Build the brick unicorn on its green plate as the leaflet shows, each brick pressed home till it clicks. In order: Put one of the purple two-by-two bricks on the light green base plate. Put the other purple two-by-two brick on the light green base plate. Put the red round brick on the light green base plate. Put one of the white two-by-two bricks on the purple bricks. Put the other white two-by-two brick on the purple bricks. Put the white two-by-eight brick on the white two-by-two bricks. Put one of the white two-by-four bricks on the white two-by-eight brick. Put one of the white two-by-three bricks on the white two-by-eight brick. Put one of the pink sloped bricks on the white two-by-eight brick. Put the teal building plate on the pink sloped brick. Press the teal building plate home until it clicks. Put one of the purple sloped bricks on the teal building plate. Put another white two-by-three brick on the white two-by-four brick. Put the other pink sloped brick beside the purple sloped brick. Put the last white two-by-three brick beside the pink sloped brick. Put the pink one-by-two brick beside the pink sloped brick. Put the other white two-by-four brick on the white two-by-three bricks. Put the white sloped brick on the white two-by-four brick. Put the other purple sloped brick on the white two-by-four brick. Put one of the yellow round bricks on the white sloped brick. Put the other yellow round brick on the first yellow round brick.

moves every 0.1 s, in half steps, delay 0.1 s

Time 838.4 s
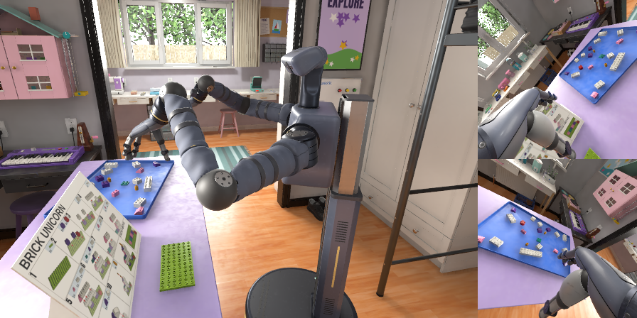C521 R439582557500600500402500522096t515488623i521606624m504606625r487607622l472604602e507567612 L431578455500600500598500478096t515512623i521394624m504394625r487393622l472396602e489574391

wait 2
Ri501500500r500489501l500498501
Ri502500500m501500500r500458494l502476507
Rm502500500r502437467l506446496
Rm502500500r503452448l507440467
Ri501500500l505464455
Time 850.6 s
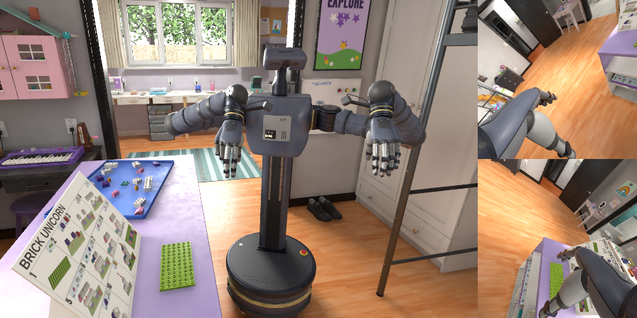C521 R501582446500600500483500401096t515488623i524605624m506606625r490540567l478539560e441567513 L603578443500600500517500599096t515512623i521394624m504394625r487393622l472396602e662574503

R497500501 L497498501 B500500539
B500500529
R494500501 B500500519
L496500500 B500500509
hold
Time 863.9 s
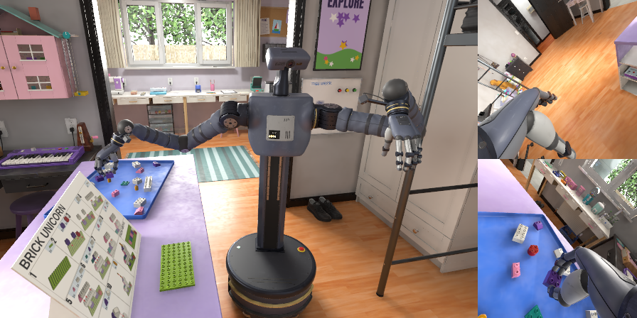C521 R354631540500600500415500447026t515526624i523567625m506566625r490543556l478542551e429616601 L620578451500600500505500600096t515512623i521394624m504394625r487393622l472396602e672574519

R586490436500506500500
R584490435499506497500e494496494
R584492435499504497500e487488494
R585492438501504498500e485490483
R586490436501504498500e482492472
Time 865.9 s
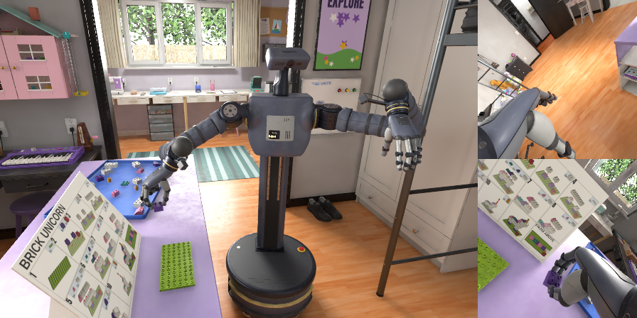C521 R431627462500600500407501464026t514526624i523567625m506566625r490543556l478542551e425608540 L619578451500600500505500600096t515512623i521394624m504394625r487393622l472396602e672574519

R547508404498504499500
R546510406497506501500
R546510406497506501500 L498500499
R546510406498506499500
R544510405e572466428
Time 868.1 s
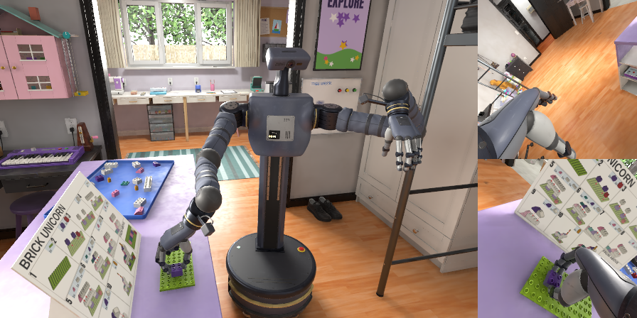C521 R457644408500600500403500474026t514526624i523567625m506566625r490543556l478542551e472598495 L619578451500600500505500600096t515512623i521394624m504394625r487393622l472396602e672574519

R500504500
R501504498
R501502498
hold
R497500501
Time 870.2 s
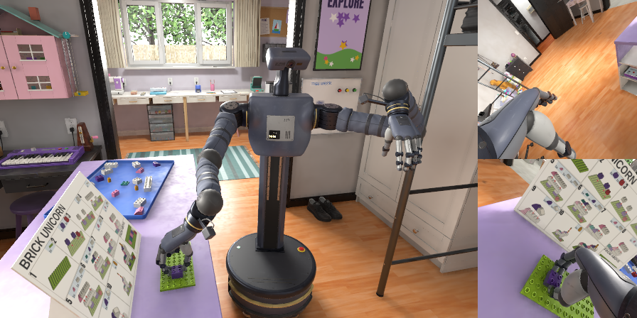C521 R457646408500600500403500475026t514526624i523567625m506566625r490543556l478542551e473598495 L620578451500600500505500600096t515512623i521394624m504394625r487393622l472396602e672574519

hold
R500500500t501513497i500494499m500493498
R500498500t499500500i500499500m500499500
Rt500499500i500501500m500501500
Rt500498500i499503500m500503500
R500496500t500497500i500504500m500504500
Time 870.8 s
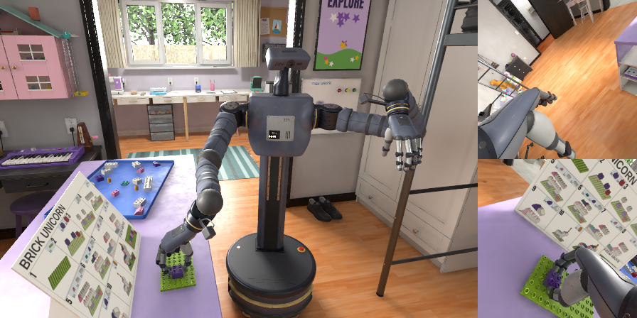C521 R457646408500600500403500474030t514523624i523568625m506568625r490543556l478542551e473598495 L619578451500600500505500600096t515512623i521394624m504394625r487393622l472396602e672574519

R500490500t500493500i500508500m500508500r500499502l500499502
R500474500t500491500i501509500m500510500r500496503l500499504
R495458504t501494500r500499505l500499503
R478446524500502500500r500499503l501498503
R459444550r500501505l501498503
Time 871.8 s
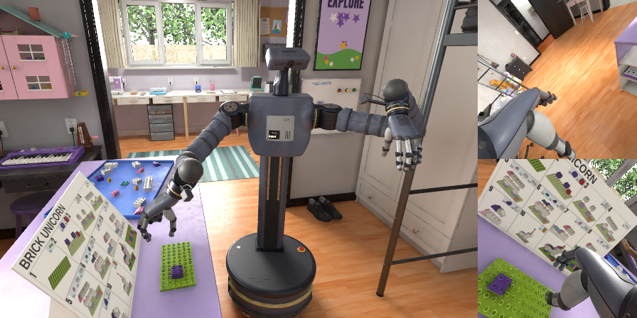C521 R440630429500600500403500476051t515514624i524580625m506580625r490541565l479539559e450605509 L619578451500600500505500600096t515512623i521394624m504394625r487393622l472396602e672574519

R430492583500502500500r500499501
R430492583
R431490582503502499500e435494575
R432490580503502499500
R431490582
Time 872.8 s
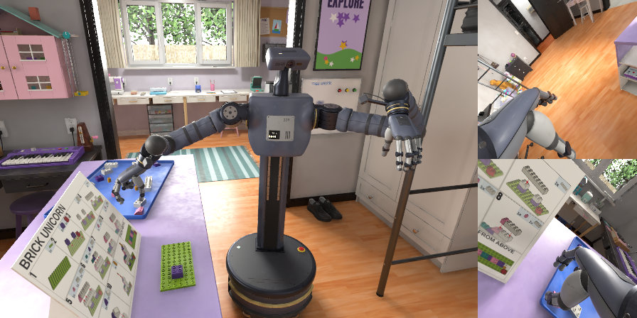C521 R404626472500600500402500481051t515514624i524580625m506580625r490540566l479539559e417602554 L619578451500600500505500600096t515512623i521394624m504394625r487393622l472396602e672574519

R436496578502514501500e482472576
R436498578500514500500e497500567 L502500501
R433500578500516500500
R430502583502520501500
R429506585503524499500
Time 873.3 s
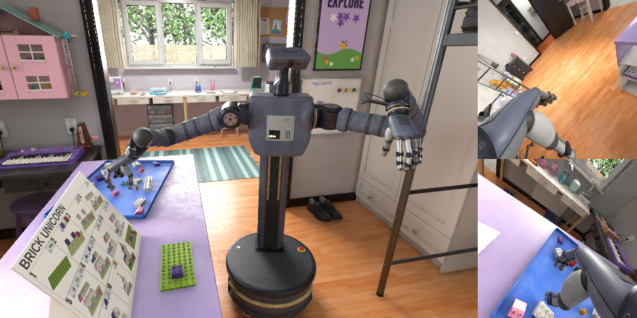C521 R384625496500600499400500495051t515514624i524580625m506580625r490540566l479539559e414599574 L620578451500600500505500600096t515512623i521394624m504394625r487393622l472396602e672574519

R429508585503526499500
R430508583502526501500
R432508585502528501500
R432510585502530501500e508510524
R432510585502530501500e506504520
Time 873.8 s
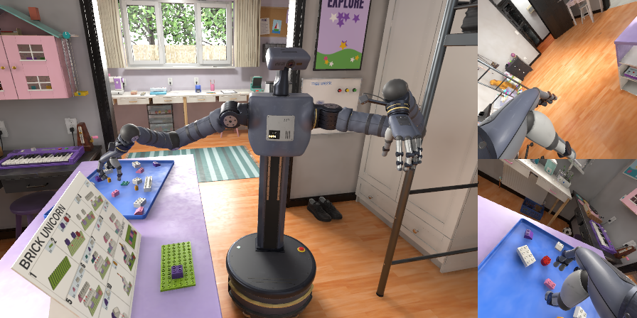C521 R365626520500600499402500520051t515514624i524580625m506580625r490540566l479539559e419607584 L620578451500600500505500600096t515512623i521394624m504394625r487393622l472396602e672574519

R430510583502530501500e505502515
R433510583502530501500e502500511
R433510583502530501500e500498507
R433510583500528500500e496494502
R431510582501528498500e493486500
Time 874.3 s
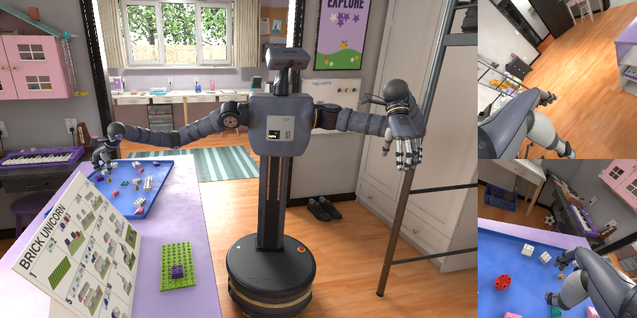C521 R346628543500600499411500546051t515514624i524580625m506580625r490540566l479539559e419607588 L620578451500600500505500600096t515512623i521394624m504394625r487393622l472396602e672574519

R431516582502530501500e490482494
R435522580502530501500
R449532565502524501500 L500500500
R464542546502516501500
R479540525502508501500
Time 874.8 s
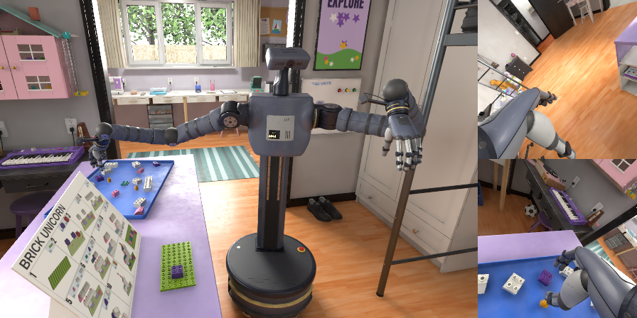C521 R329634563500600499425501566051t515514624i524580625m506580625r490540566l479539559e417602587 L620578451500600500505500600096t515512623i521394624m504394625r487393622l472396602e672574519

R494530510502504501500
R501520503 L500500500
R501514498
hold
hold
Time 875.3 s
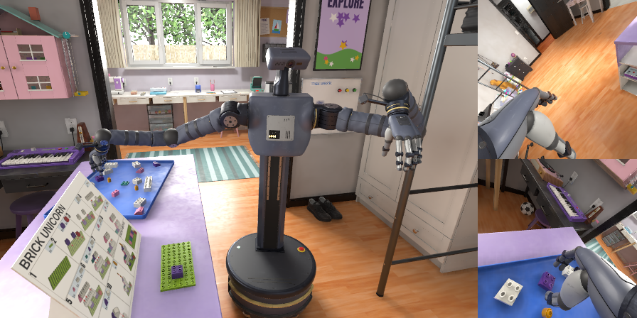C521 R328640565500600500427500568051t515514624i524580625m506580625r490540566l479539559e417603585 L620578451500600500505500600096t515512623i521394624m504394625r487393622l472396602e672574519

hold
R500516500500502500500t500505500i500495500m500495500
R499534497500504500500
R499534497500504500500t500505500i500495500m500495500
R498522499t500504500i500495500m500495500
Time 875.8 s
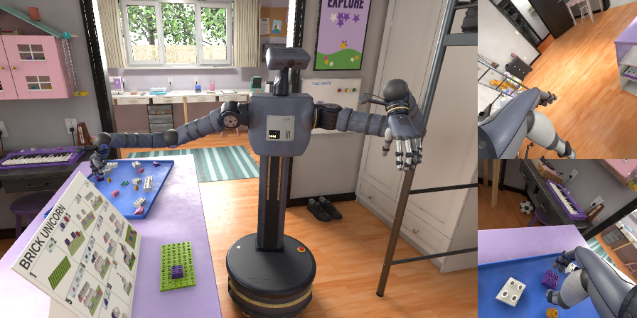C521 R327645564500600500428500570042t515518624i524575625m506575625r490540566l479539559e417604584 L620578451500600500505500600096t515512623i521394624m504394625r487393622l472396602e672574519

R500510500t500504500i500495500m500495500
Rt500504500i500495500m500495500
Rt500504500i500495500m500495500
Rt500504500i500495500m500495500
Rt499500500i500495500m500495500
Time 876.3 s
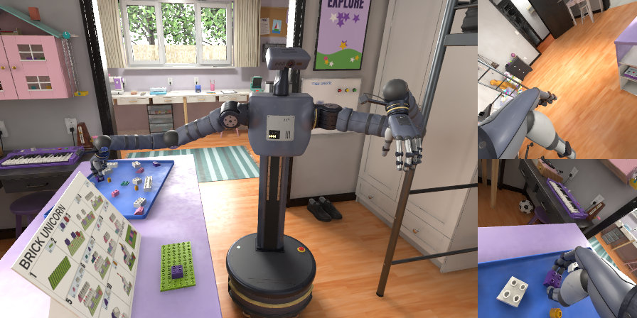C521 R327647564500600500429500570030t515523625i524568626m506568626r490540566l479539559e418605584 L620578451500600500505500600096t515512623i521394624m504394625r487393622l472396602e672574519

Rt500506499i500498499m500498499
Rt501517496i499494498m500494497r500500498l501501498
Rt502526492i498491497m500491495r500500497
R500492500t502526492i498489497m500489496r500500497l501500497
R500480500i498487496m499487495r500500497l500500497
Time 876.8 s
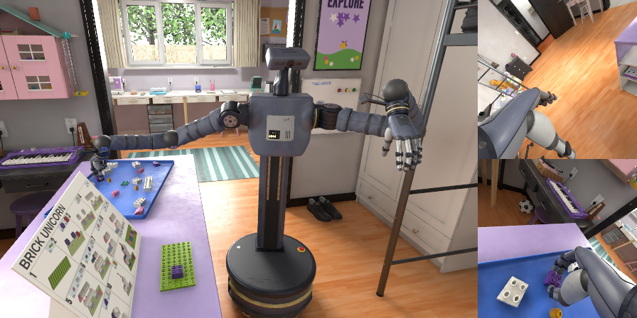C521 R327647564500600500429500570026t515525624i523567625m506567625r490540564l479539557e418605584 L619578451500600500505500600096t515512623i521394624m504394625r487393622l472396602e672574519

R500466500r500500497
R500458500r500500497l500501498
R500464500r500500497l501501498
R502478501
R500490500r500501497l500501498
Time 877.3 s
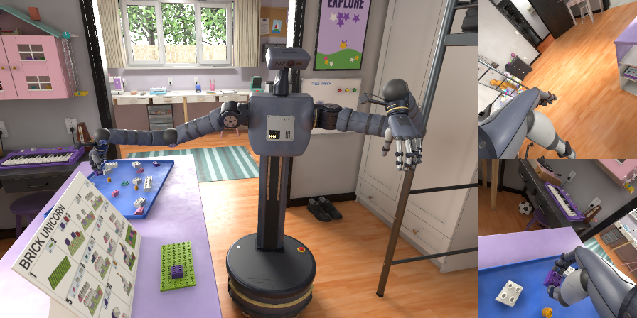C521 R327638564500600500429500570026t515525624i523566625m505566625r491540559l479540553e417602584 L620578451500600500505500600096t515512623i521394624m504394625r487393622l472396602e672574519

hold
hold
Rt502525492r499501499l500501499
R503498499
R511486490500498500500
R521476478500496500500r500502499
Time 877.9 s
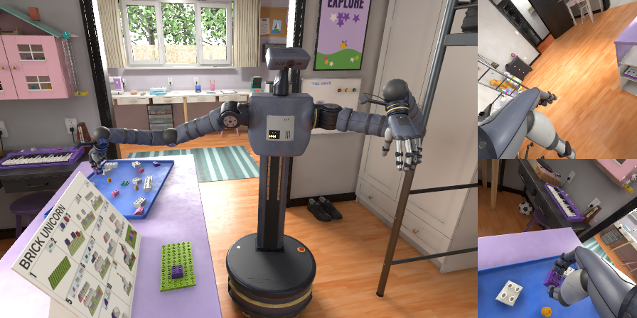C521 R328637564500600500429500570026t515525624i523566625m505566625r490542556l478542551e416602584 L619578451500600500505500600096t515512623i521394624m504394625r487393622l472396602e672574519

R541478455500490500500
R560484436500486500500
R569490425498484499500
R573496423498482499500
R573500423501482498500e507516497
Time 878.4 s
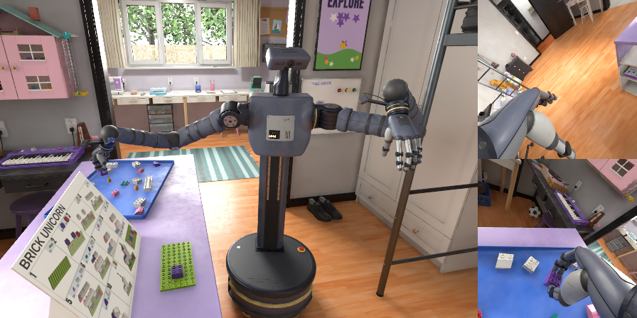C521 R342632548499600500421500561026t515525624i523566625m505566625r490543556l478542551e419607586 L620578451500600500505500600096t515512623i521394624m504394625r487393622l472396602e672574519

R572500420499484497500e503508492
R572500420498484499500
R572500420498482499500
R572500420499482497500
R572500420499484497500
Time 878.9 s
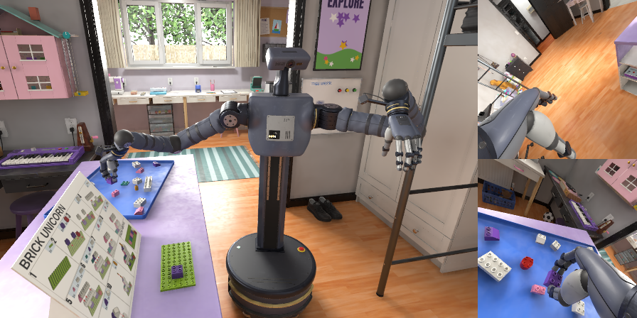C521 R362632527499600500412499547026t515525624i523566625m505566625r490543556l478542551e420611583 L619578451500600500505500600096t515512623i521394624m504394625r487393622l472396602e672574519

R572500420498484499500e493494470
R571498422500482500500
R573498423501482498500
R572498420499482497500e490482456
R572498420498482499500e484468454
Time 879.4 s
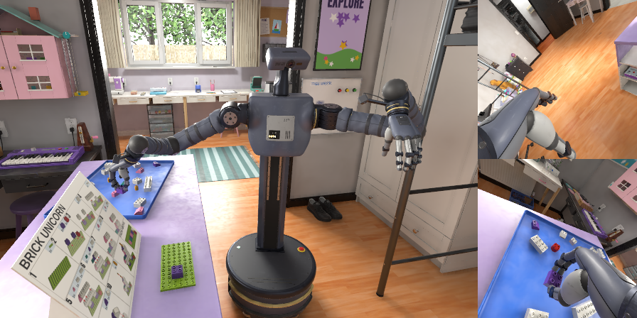C521 R382632505500600501405499533026t515525624i523566625m505566625r490543556l478542551e419610573 L620578451500600500505500600096t515512623i521394624m504394625r487393622l472396602e672574519

R571500422498484499500e486466451
R571500422498484499500e492472442
R572498420498482499500e498476437
R572498420499482497500e504482434
R572498420499484497500e511486431
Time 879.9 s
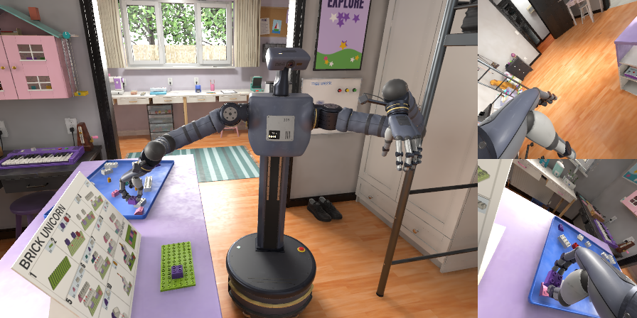C521 R402632483499600501401499517026t515525624i523566625m505566625r490543556l478542551e416602558 L619578451500600500505500600096t515512623i521394624m504394625r487393622l472396602e672574519

R572500420498484499500e517490428
R571500422498482499500e523496431
R571498422498482499500e529498428
R571498422498484499500e539506428
R571498422498484499500e546510428
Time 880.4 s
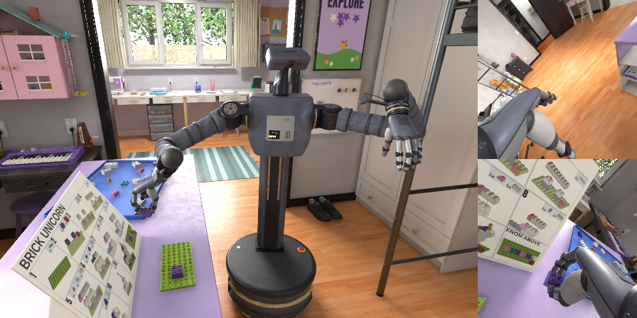C521 R422632461500600501400500501026t515525624i523566625m505566625r490543556l478542551e422600538 L619578451500600500505500600096t515512623i521394624m504394625r487393622l472396602e672574519

R573500423498482499500
R573500423498482499500
R573502423500484500500
R570506424499484502500
R568514427497484501500
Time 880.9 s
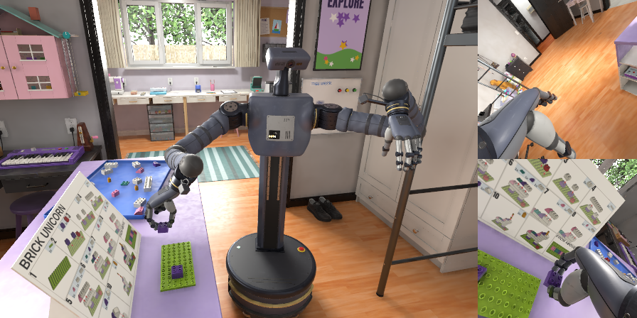C521 R442632439500600501401501485026t515525624i523566625m505566625r490543556l478542551e437602518 L620578451500600500505500600096t515512623i521394624m504394625r487393622l472396602e672574519

R555532443498486499500
R537546460500490500500
R517544480
R503532495
R499522502
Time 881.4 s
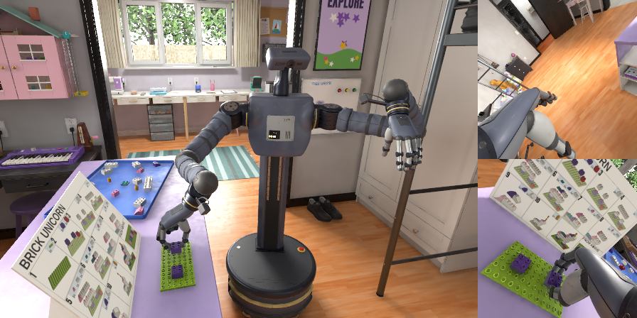C521 R453641427500600501403500476026t515525624i523566625m505566625r490543556l478542551e449604508 L620578451500600500505500600096t515512623i521394624m504394625r487393622l472396602e672574519

R499514502
hold
R500502500
hold
hold
hold
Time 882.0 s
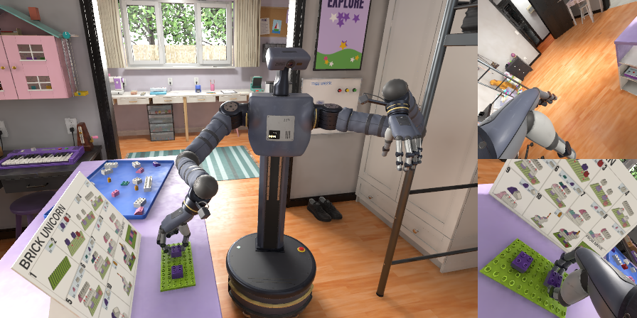C521 R453644427500600500403500476026t515525624i523566625m505566625r490543556l478542551e450605509 L620578451500600500505500600096t515512623i521394624m504394625r487393622l472396602e672574519

R500502500497498501500
R499506502
R499506502t501525492m500488496
R500504500
R503504499
R503504499
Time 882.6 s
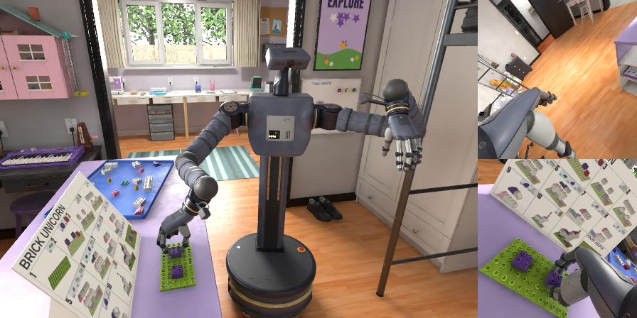C521 R452645427500600499403500475026t514525624i523566625m506566625r490543556l478542551e449606510 L619578451500600500505500600096t515512623i521394624m504394625r487393622l472396602e672574519

R500502500e497494498
R497502501
hold
R496502502
R498502503
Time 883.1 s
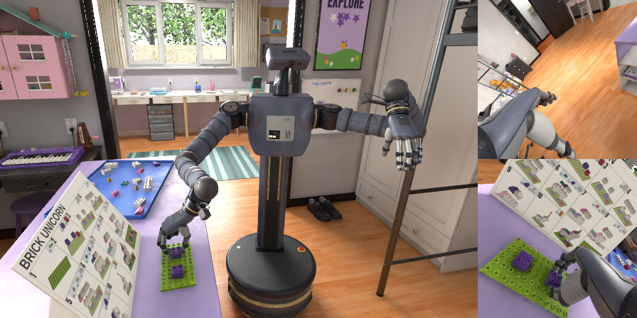C521 R453646427500600499403500475026t514525624i523566625m506566625r490543556l478542551e449605509 L620578451500600500505500600096t515512623i521394624m504394625r487393622l472396602e672574519

R502504501
hold
R501506498
R501512498
R500518500
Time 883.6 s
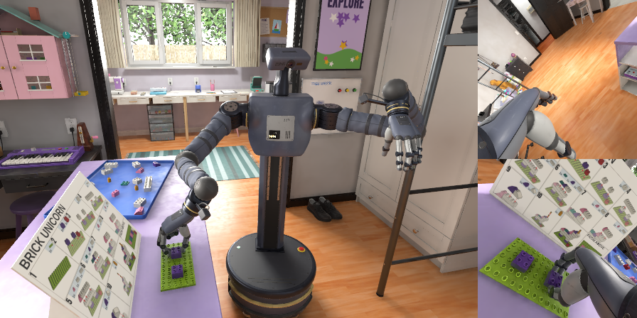C521 R452646427500600499403499475026t514525624i523566625m506566625r490543556l478542551e449606510 L620578451500600500505500600096t515512623i521394624m504394625r487393622l472396602e672574519

R500522500
R500524500
R503520499
R503518499
R501510498503498499500
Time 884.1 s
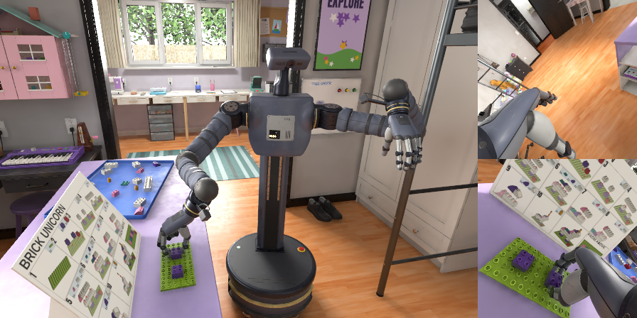C521 R452647427499600498403499475026t514526624i523566625m506566625r490543556l478542551e449606510 L620578452500600500505500600096t515512623i521394624m504394625r487393622l472396602e672574519

R503504499
R503502499 L499500497
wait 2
R500502500t501513497i500494499m500494498
Rt500499500i500499500m500499500
R500500500t500499500i500501500m500501500
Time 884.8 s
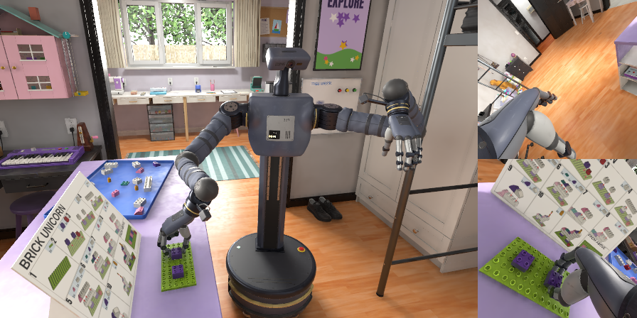C521 R453646427500600500403499475027t514525624i523567625m506567625r490543556l478542551e449606510 L620578451500600500505500600096t515512623i521394624m504394625r487393622l472396602e672574519

R500500500t500498500i500503500m500503500
R500498500t500497500i500504500m500504500
R500492500t500493500i500508500m500509500r500499502l500499501
R499474502t500491500i500509500m500510500r500496504l500500503
R495454504t501494500i500507500r500499505l500499504
